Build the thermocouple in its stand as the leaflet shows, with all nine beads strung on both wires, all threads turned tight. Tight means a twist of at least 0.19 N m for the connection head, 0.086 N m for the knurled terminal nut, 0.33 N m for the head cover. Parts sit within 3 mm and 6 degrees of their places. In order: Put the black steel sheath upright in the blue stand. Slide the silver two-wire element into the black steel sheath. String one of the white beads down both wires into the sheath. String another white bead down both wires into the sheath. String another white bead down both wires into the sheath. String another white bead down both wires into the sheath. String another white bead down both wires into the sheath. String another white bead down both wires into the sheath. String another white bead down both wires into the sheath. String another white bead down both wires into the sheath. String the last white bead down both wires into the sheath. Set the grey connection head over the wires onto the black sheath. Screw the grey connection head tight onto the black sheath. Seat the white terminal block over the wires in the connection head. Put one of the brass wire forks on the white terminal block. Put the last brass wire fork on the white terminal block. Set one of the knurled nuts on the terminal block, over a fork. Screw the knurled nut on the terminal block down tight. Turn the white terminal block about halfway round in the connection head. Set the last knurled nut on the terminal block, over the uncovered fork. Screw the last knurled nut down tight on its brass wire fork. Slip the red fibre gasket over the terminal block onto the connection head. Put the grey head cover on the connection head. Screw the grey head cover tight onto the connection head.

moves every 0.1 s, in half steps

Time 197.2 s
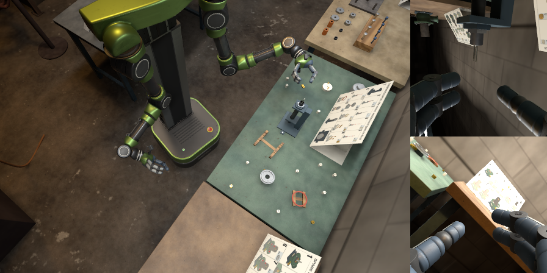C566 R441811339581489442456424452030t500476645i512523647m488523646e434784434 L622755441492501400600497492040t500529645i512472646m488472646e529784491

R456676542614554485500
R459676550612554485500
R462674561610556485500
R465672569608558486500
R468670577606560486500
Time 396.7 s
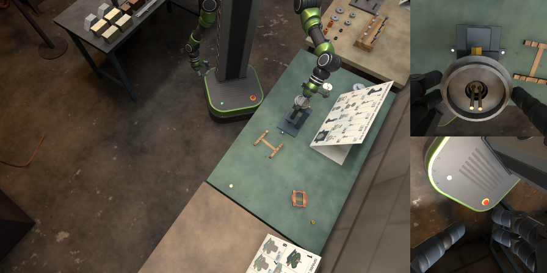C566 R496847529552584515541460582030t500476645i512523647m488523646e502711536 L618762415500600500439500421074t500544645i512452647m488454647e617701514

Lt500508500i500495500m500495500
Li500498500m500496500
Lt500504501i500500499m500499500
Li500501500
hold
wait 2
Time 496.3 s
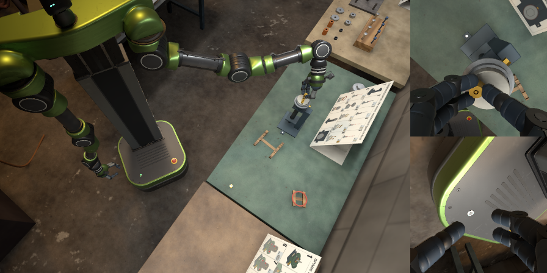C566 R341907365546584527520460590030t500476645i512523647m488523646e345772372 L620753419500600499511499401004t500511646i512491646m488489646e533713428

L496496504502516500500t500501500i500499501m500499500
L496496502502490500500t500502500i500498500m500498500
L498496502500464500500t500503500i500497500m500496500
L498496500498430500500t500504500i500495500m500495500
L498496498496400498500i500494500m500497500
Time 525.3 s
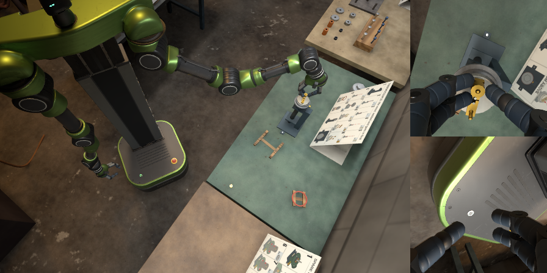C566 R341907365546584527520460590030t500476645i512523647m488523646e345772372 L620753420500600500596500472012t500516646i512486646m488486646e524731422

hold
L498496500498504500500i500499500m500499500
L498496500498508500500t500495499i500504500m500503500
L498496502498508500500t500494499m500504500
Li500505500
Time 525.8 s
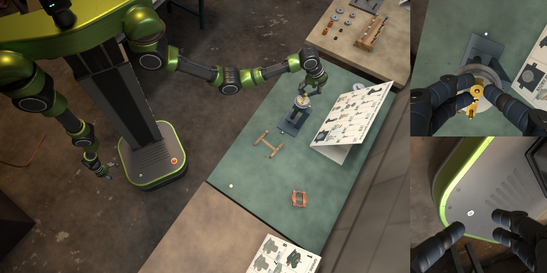C566 R341907365546584527520460590030t500476645i512523647m488523646e345772372 L620753420500600500595500469008t500513645i512488647m488488646e524731422

Lt500501500i500505500m500504500
L496498502t500501500i500505500m500499500
Lt500496498i500502499m500502499
Lt500488495i500506497m500506497
Lt500484493i500508495m500510496
Lt500486494i500508496
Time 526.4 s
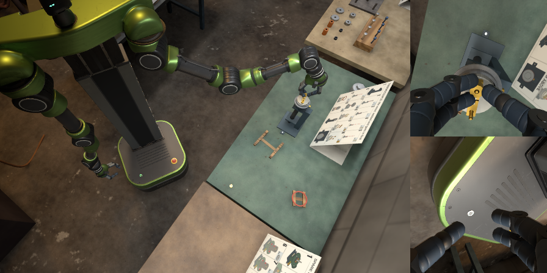C566 R341907365546584527520460590030t500476645i512523647m488523646e345772372 L620753420500600499595500468004t500511644i512491646m488489646e524730423

Lt500488495
L496498500500502500500t500487495i500508497m500511496
L496498500500514500500t500486494i500509496m500512495
L494498501500528500500t500484493i500510496m500513495
L494498501500546498500t500484492i500511495m500514494
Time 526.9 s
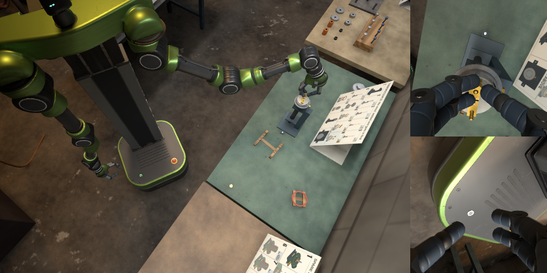C566 R341907365546584527520460590030t500476645i512523647m488523646e345772372 L620753420500600499593500462002t500510644i512493645m488490646e524730423

L494498501500560498500i500509496
L492500501500562498500
L492500503500554500500
L492500503500536502500t500484492i500509496m500512495
L492500503500520502500
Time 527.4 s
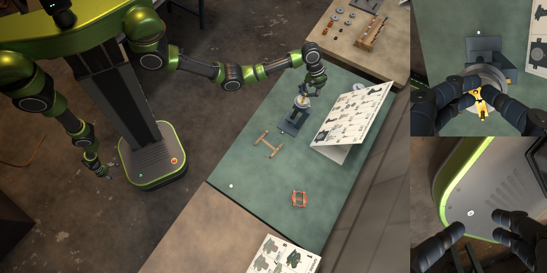C566 R341907365546584527520460590030t500476645i512523647m488523646e345772372 L620752420501600500573500431001t500510644i512494645m488490646e526727426

hold
hold
hold
hold
Lt500489495i500505498m500508497
Lt500499499i500496500m500500499
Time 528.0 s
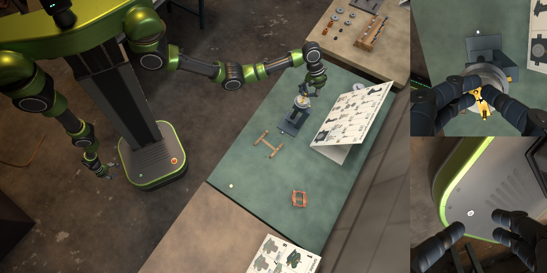C566 R341907365546584527520460590030t500476645i512523647m488523646e345772372 L620752420500600500570500429002t500511644i512494645m488490646e527726426

Lt500506501i500491502m500495501
Lt500506501i500490502m500493501
Lt500505501i500489502m500493501
Lt500503501i500494501m500496501
Li500499500m500499500
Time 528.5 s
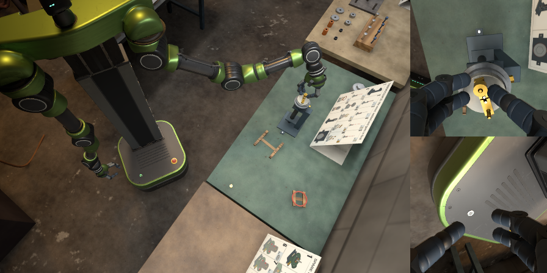C566 R341907365546584527520460590030t500476645i512523647m488523646e345772372 L619753420500600500570500428019t500519646i512483647m488483647e526727426

hold
L498498500t500499500m500501500
hold
Lt500498499
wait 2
L500494500498488500500m500501500
L504492500498472498500t500499500i500501500
L504492500498452498500
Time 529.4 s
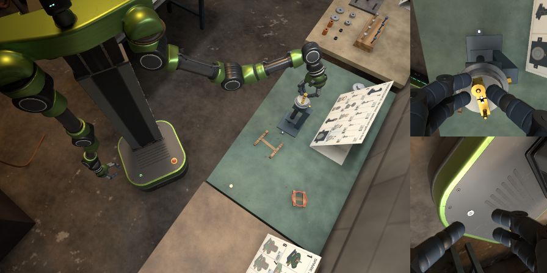C566 R341907365546584527520460590030t500476645i512523647m488523646e345772372 L620752420500600499576499435015t500517645i512484647m488485647e526727426

L502496500500438498500
L500498500500436500500
L498498500500444500500t500496500i500504500m500504500
L498498502500462500500i500505500m500505500
L496498502t500495500i500505500m500505500
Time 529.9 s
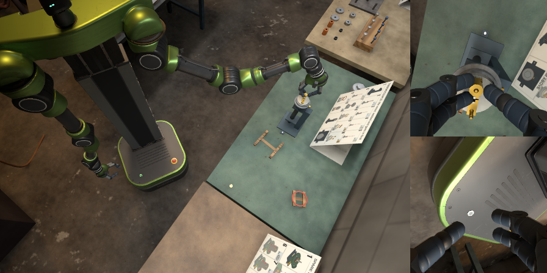C566 R341907365546584527520460590030t500476645i512523647m488523646e345772372 L621752420500600499595499468009t500514645i512488647m488487647e524730423

Lt500495500i500505500m500502500
Lt500501500i500505500m500500499
Lt500501500i500502500
Lt500492497i500505498m500507498
Lt500485494i500508496m500511496
Lt500489496i500505497m500508498
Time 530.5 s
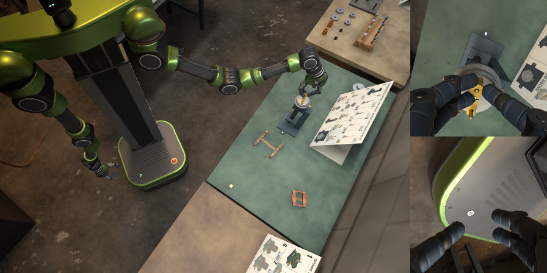C566 R341907365546584527520460590030t500476645i512523647m488523646e345772372 L620752420500600499595499470004t500512645i512491647m488489646e524731423

Lt500489495i500507497m500508497
L498498502500502500500t500488495i500509496m500510496
L496498502500512500500t500487494m500511496
L496500502500526500500
L494500501500546498500i500510495
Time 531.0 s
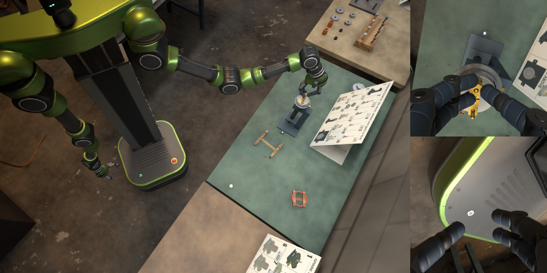C566 R341907365546584527520460590030t500476645i512523647m488523646e345772372 L620752420500600499592500461003t500511645i512491646m488490646e524730423

L494498501500560498500t500487494i500511495m500511495
L494498501500562498500t500485493i500512495m500512495
L494500501500554500500t500483492i500513494m500513494
L494504501500536502500t500487494i500508497m500511495
L494504501m500511495
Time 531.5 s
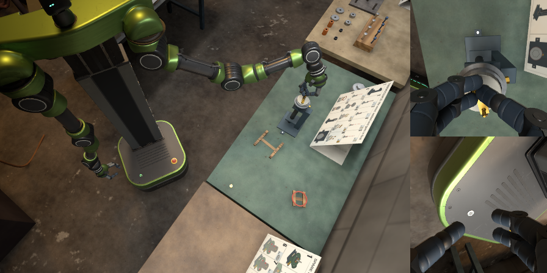C566 R341907365547584527520460590030t500476645i512523647m488523646e345772372 L620752419501600500573499431000t500506643i512496644m488493646e526727426

L494504501500508502500t500488494i500508496
hold
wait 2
Lt500490495i500507497m500510495
Lt500498499i500499500m500503498
Lt500508502i500491502m500494500
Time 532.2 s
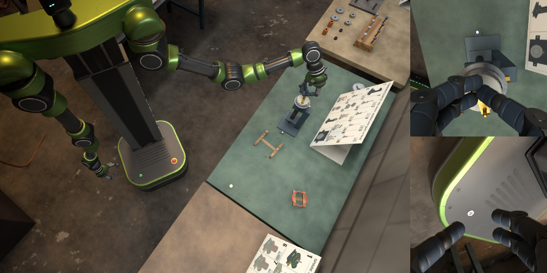C566 R341907365546584527520460590030t500476645i512523647m488523646e345772372 L620752420501600499571499430000t500506643i512496644m488493646e527727426

Lt500511503i500488502m500491501
Lt500512504i500487503m500490502
Lt500512503m500494501
L498506500t500512503i500497500m500498500
Lt500512503
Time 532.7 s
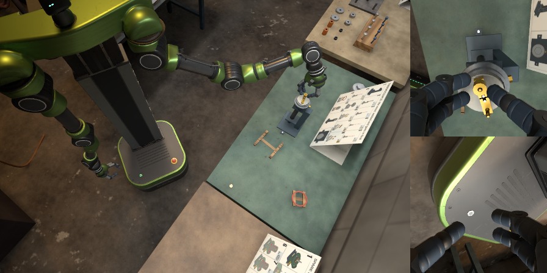C566 R341907365547584527520460590030t500476645i512523647m488523646e345772372 L620752420500600499571499430017t500518645i512483647m488484646e526727426

Lt500505502i500501500
Lt500498500
Lt500495499
hold
Lt500497499
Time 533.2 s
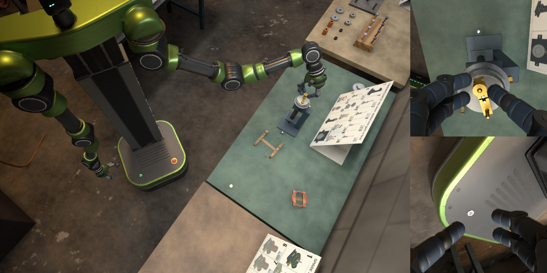C566 R341907365547584527520460590030t500476645i512523647m488523646e345772372 L620753420500600500571500430017t500518646i512484647m488484646e526727426

hold
hold
hold
L498496500500488500500t500499500m500501500
L502496498500474500500
L502496498500454500500
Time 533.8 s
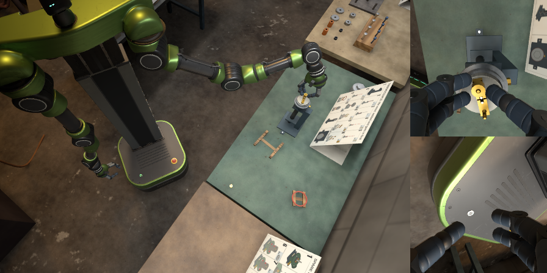C566 R341907365546584527520460590030t500476645i512523647m488523646e345772372 L620752420500600500577500436015t500517645i512484647m488485646e526727426

L500496498500440498500
L498496500500438498500
L498498500500446500500t500496500i500505500m500503500
L498498502500464500500t500495500m500504500
Lt500495500i500506500
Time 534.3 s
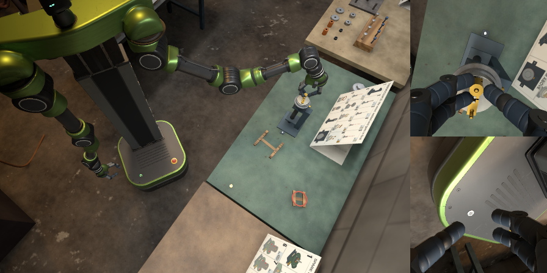C566 R341907365546584527520460590030t500476645i512523647m488523646e345772372 L620752419500600499595500468009t500513646i512488647m488487646e524730423

Lt500495500i500506500m500504500
Lt500501500i500503500m500499500
Lt500493497i500505497m500505498
Lt500486493i500510495m500510496
Lt500483492i500512494m500512495
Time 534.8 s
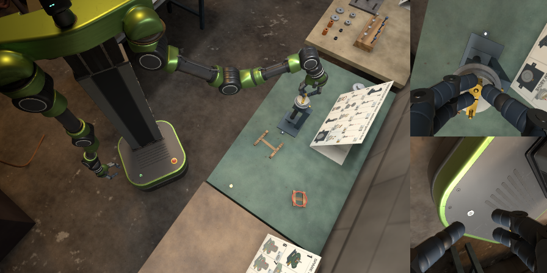C566 R341907365546584527520460590030t500476645i512523647m488523646e345772372 L620752419500600500595500469005t500511645i512490646m488489646e524731422

Lt500487494i500509496m500509496
Li500510496
L496498502500502500500m500509497
L496498502500512500500i500511495
L496500502500526500500t500487494
L494498501500544500500i500512495
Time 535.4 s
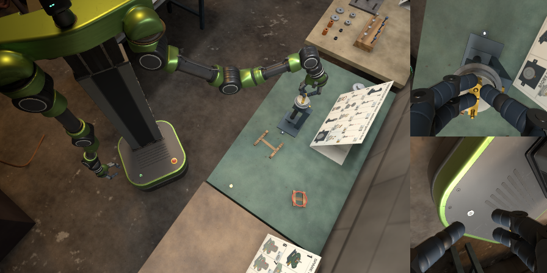C566 R341907365546584527520460590030t500476645i512523647m488523646e345772372 L620752419500600500592500461002t500510644i512490646m488492645e524730423

L494498501500560498500t500486493i500513494m500508496
L494500503500562500500t500485493i500514493m500509496
L494504503500554500500t500492497i500510496m500505498
L494504503500536502500t500491496i500510495m500505498
Lt500490495i500511495
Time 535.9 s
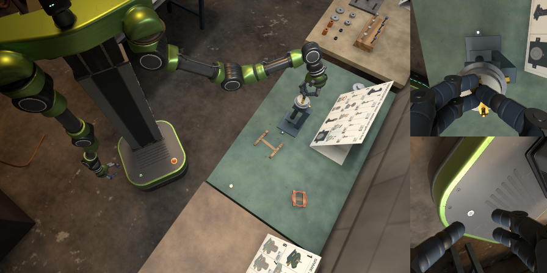C566 R341907365546584527520460590030t500476645i512523647m488523646e345772372 L620752419501600500573499431000t500506642i512492646m488496644e526727426

hold
Lt500488494i500513494m500506496
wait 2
Lt500490495i500511495m500505497
Lt500499499i500504498m500498500
Lt500508502i500495500m500491502
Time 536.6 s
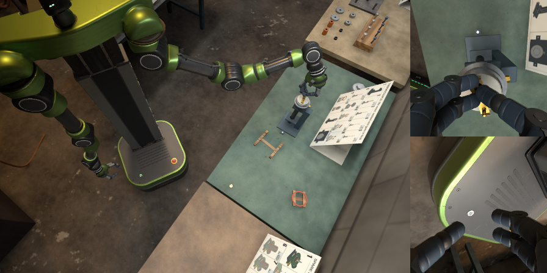C566 R341907365546584527520460590030t500476645i512523647m488523646e345772372 L620752419501600500572499430000t500506642i512492646m488496644e526727426

Lt500511504i500492501m500489503
Lt500513504i500491501m500486503
Lt500513504i500495501m500491502
Lt500513504m500497501
Lt500512504
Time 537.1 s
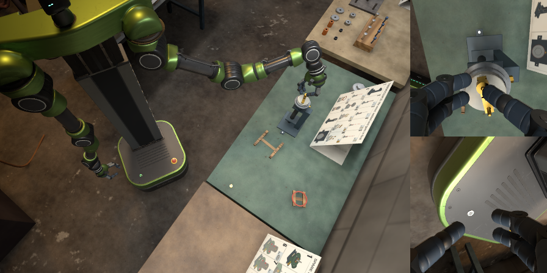C566 R341907365547584527520460590030t500476645i512523647m488523646e345772372 L619751420500600500571499430013t500513644i512484647m488483647e526726426

Lt500512504m500501500
Lt500512504
Lt500513504
hold
hold
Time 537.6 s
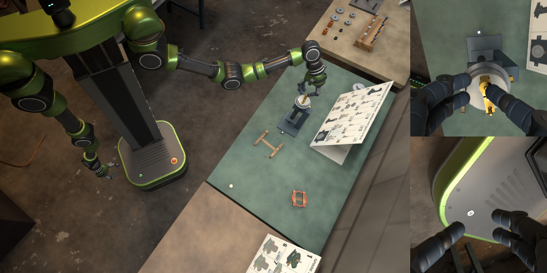C566 R341907365547584527520460590030t500476645i512523647m488523646e345772373 L619751420501600500571499430016t500516645i512484647m488484647e527726426

L498504496t500502501i500501500m500502500
L498498496t500492497i500506498m500506498
L498480500t500488496i500505498m500505498
L496472502t500491497
L496472502t500498499i500501500m500501500
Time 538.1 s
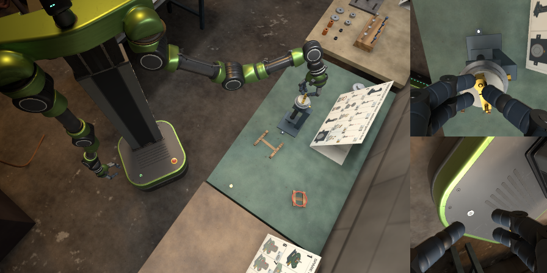C566 R341907365546584527520460590030t500476645i512523647m488523646e345772372 L620750419500600500571500430006t500512643i512488645m488488645e527726426

L496478502t500503501i500497501m500497501
L498486502t500505502i500496502m500496502
Lt500505502m500496501
hold
hold
L496492500t500504500i500495500m500495500
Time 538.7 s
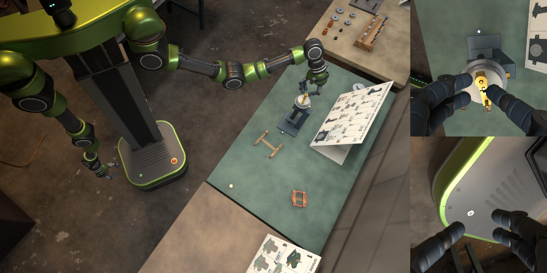C566 R341907365546584527520460590030t500476645i512523647m488523646e345772372 L620748420500600500571500430015t500517645i512485647m488484646e528725426

L498490500t500512500i500487500m500487500
L498488500t500520500i500479500m500480500
L498488502t500521500i500478500m500479500
L496486500500498500500t500515500m500485500
L496486498500494498500
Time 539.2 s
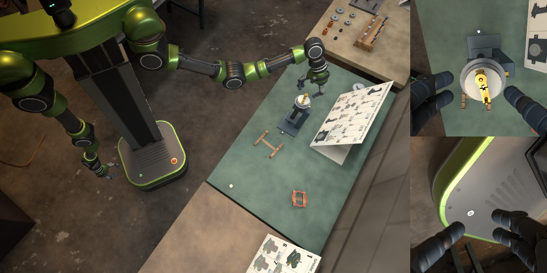C566 R341907365546584527520460590030t500476645i512523647m488523646e345772372 L620746420500600500572500430059t500539646i512462647m488463647e528724426

L495488493500490498500
L495492493500488500500
L497496492500486500500
L497496494500486500500
L497498494500486500500
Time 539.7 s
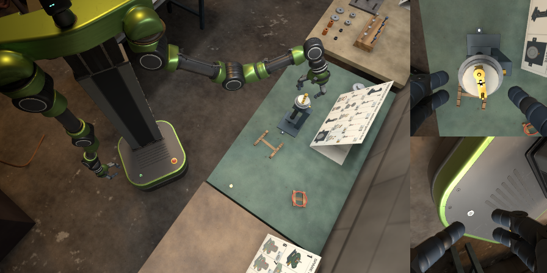C566 R341907365546584527520460590030t500476645i512523647m488523646e345772372 L619745418500600500577500436065t500542646i512459647m488460647e527725425

L495498493500486500500
L495498493500488500500
L495496493500488500500
L497496494500488500500
L497496492500486500500
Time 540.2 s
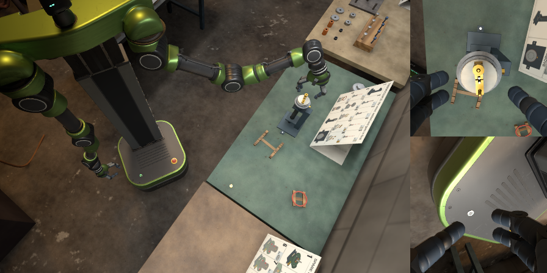C566 R341907365546584527520460590030t500476645i512523647m488523646e345772372 L619745416500600500583500444065t500542646i512459647m488460647e527726423

L497498492500486500500
L495498491500486500500
hold
L496500498500494498500
L496516500
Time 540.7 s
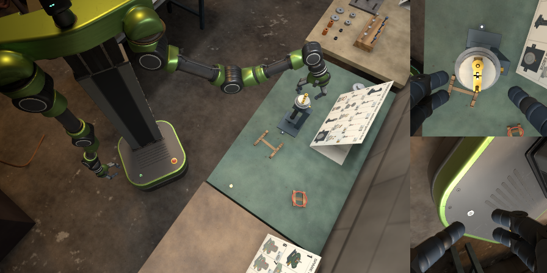C566 R341907365546584527520460590030t500476645i512523647m488523646e345772372 L619745415500600500587500451065t500542646i512459647m488460647e526727422

L496536500500498500500
L496550502
L498550502
L498544502
L498536502
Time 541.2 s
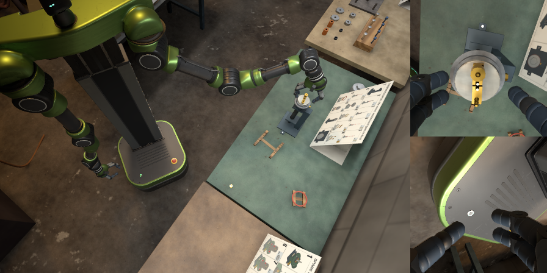C566 R341907365546584527520460590030t500476645i512523647m488523646e345772372 L619753415500600500587500452065t500542646i512459647m488460647e524731422

L498524502
L498514502
hold
hold
L496498500
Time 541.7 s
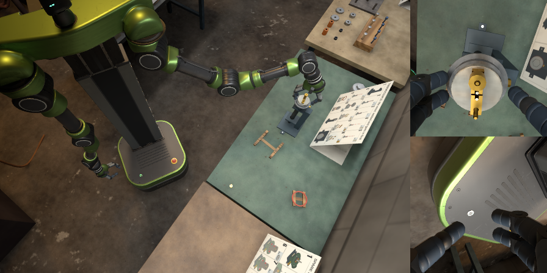C566 R341907365546584527520460590030t500476645i512523647m488523646e345772372 L619757415500600500587500452065t500542646i512459647m488460647e523732422

Lt500495500i500505500m500505500
hold
Lt500495500i500505500m500505500
Lt500495500i500505500m500505500
Lt500495500i500505500m500505500
